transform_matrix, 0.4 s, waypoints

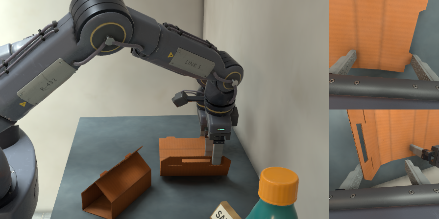R 601 -116 104, 9 32 -94, 24 91 33, 82. L 653 68 20, 3 11 -99, 24 96 11, 110. Base. Camera 209 -1032 581, 26 90 -36, 96 -28 0
right matrix: -0.967 0.238 0.086 0.601 0.253 0.914 0.316 -0.116 -0.004 0.327 -0.945 0.104; gripper: 0.082
left matrix: -0.970 0.243 0.031 0.653 0.245 0.964 0.105 0.068 -0.004 0.110 -0.994 0.020; gripper: 0.110
base: 0.000 0.000 0.000

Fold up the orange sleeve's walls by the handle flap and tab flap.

right matrix: -0.967 0.239 0.089 0.605 0.255 0.908 0.331 -0.101 -0.002 0.343 -0.939 0.123; gripper: 0.013
left matrix: -0.969 0.244 0.030 0.651 0.246 0.963 0.112 0.066 -0.002 0.116 -0.993 0.017
